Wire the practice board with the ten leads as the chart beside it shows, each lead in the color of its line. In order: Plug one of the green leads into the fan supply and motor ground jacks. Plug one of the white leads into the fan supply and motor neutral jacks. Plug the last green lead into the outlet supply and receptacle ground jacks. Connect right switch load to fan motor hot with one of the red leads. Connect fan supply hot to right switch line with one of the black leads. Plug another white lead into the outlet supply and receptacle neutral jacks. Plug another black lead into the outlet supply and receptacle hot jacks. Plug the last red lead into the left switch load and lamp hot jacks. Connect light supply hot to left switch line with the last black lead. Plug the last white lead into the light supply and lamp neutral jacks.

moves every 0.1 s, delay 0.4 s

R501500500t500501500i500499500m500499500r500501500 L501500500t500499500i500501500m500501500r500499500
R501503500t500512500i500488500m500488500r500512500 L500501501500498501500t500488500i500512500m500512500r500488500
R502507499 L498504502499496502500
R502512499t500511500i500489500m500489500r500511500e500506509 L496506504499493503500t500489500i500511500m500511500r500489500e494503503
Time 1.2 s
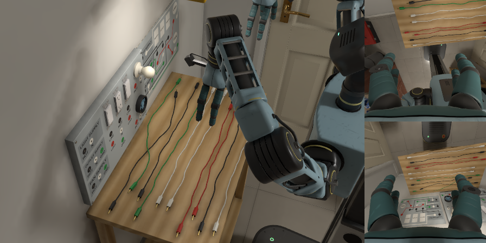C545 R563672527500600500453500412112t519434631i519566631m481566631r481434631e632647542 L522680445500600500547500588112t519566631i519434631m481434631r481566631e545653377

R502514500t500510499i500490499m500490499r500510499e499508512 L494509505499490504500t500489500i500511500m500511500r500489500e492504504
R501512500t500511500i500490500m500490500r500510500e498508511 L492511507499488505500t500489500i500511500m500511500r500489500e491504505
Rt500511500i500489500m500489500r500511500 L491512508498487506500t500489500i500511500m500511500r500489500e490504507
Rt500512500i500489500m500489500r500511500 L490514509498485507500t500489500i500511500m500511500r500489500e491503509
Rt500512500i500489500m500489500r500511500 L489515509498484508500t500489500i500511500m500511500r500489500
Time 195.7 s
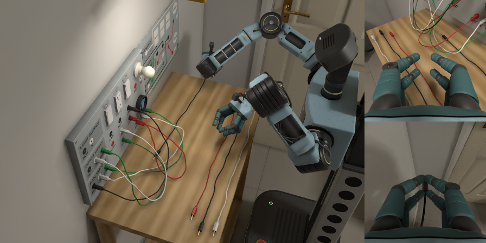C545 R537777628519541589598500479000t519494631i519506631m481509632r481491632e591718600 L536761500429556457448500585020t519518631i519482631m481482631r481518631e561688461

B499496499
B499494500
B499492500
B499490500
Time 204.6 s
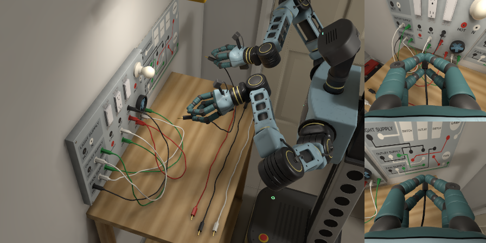C545 R534727560426541553558499582000t519494631i519506631m481509632r481491632e608693599 L510727485409541493492500600000t519505631i519493632m481491631r481509632e565709413

hold
B500501500
B501508500
B502520500
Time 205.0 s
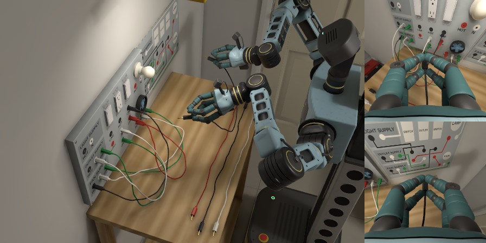C545 R534727560426541553558499582000t519494631i519506631m481509632r481491632e608693599 L510727485409541493492500600000t519505631i519493632m481491631r481509632e565709413

B503534500
B504545500
B506553500
B506557501
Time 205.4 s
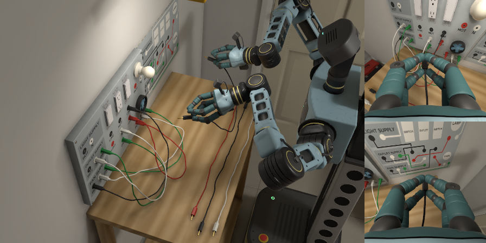C545 R533727558425541553558500582000t519494631i519506631m481509632r481491632e607693595 L509726483409541492492500600000t519505631i519493632m481491631r481509632e564709410

B506558501
B506556500
B505550500
B504540500
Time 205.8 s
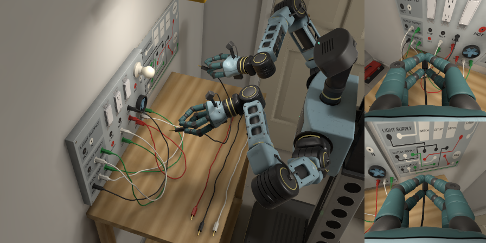C545 R523727537425541553558499582000t519494631i519506631m481509632r481491632e597693576 L499727462409541492491500600000t519505631i519493632m481491631r481509632e554709390

B503528500
B501515500
hold
hold
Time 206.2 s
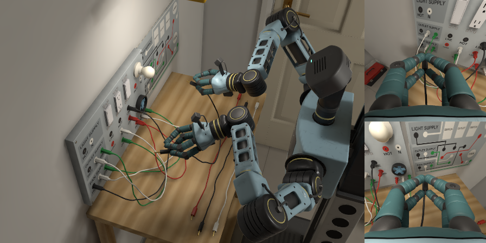C545 R514727519425541553558499582000t519494631i519506631m481509632r481491632e588693557 L490727444409541492491499600000t519505631i519493632m481491631r481509632e545709371

hold
hold
hold
hold
